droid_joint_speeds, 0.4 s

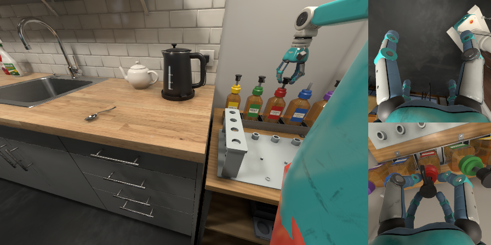R joints -15 85 12 54 87 -85 -12, 211 -809 256, 0 -1 -100, 88 -48 1, 42, tips 0 -27 123, 28 0 123, 0 28 123, -28 0 123. L joints 66 59 -60 89 -96 91 -48, 507 315 290, 0 0 -100, 0 -100 0, 126, tips 0 73 123, 73 0 123, 0 -73 123, -73 0 123. Torso joints 561. Base. Head -47 33. Camera 137 -65 415, 57 -61 -54, -73 -68 0

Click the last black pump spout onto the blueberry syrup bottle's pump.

[-0.89, 0.02, 0.88, 0.48, 0.08, -0.13, 0.14, 0.67, 0.000, 0.000, 0.000, 0.000, 0.000, 0.000, 0.000, 0.000, 0.000, 0.000, 0.000, 0.000, 0.00, 0.00, 0.00, 0.00, 0.00, 0.00, 0.00, 0.00, 0.000, 0.000, 0.000, 0.000, 0.000, 0.000, 0.000, 0.000, 0.000, 0.000, 0.000, 0.000, 0.002, 0.000, 0.000, 0.000, 0.00, 0.00]
